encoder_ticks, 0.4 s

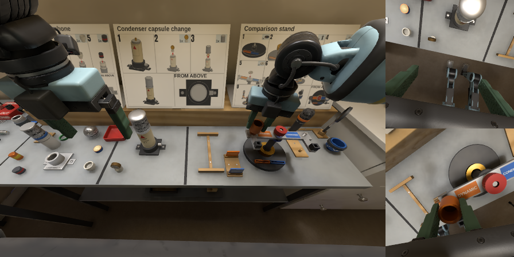R joints 139 43 -99 107 -78 88 -100, 499 -198 160, 1 0 -100, -29 -96 -1, 35. L joints 152 50 -90 124 -62 98 -104, 382 200 261, 0 0 -100, 0 -100 0, 110. Torso joints 326. Base. Head 1 49. Camera 217 2 464, 66 1 -75, 2 -100 0
3628,2540,920,3266,1156,3052,908,35,3772,2616,1025,3459,1346,3158,865,110,326,0,0,2048,2060,2603

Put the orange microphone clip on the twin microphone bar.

3638,2542,897,3267,1165,3031,1499,29,3770,2616,1024,3458,1345,3157,864,110,327,0,0,2048,2062,2602
